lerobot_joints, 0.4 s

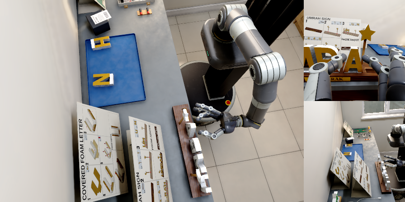R joints -83 63 16 108 140 -134 130, 274 457 110, 100 -4 2, -4 -100 0, 43, tips 0 -34 176, 30 101 174, 0 32 178, -30 99 174. Torso joints 746. Base. Camera 562 663 1125, -6 -35 -94, -99 15 0
{"j1.pos": -83.3, "j2.pos": 63.2, "j3.pos": 15.8, "j4.pos": 107.7, "j5.pos": 139.7, "j6.pos": -133.9, "j7.pos": 129.7, "grip.pos": 28, "thumb_x.pos": 0.0, "thumb_y.pos": -34.2, "thumb_z.pos": 176.1, "index_x.pos": 30.3, "index_y.pos": 100.9, "index_z.pos": 174.0, "middle_x.pos": 0.0, "middle_y.pos": 32.0, "middle_z.pos": 178.3, "ring_x.pos": -30.3, "ring_y.pos": 99.0, "ring_z.pos": 174.3, "t1.pos": 746.4, "forward.pos": 0.0, "left.pos": 0.0, "turn_left.pos": 0.0}

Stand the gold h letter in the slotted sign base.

{"j1.pos": -86.7, "j2.pos": 62.9, "j3.pos": 16.2, "j4.pos": 106.9, "j5.pos": 144.3, "j6.pos": -135.6, "j7.pos": 130.6, "grip.pos": 33, "thumb_x.pos": 0.0, "thumb_y.pos": -38.0, "thumb_z.pos": 176.0, "index_x.pos": 30.3, "index_y.pos": 118.3, "index_z.pos": 162.5, "middle_x.pos": 0.0, "middle_y.pos": 35.4, "middle_z.pos": 178.2, "ring_x.pos": -30.3, "ring_y.pos": 123.3, "ring_z.pos": 158.2, "t1.pos": 746.6, "forward.pos": 0.1, "left.pos": 0.1, "turn_left.pos": 0.0}
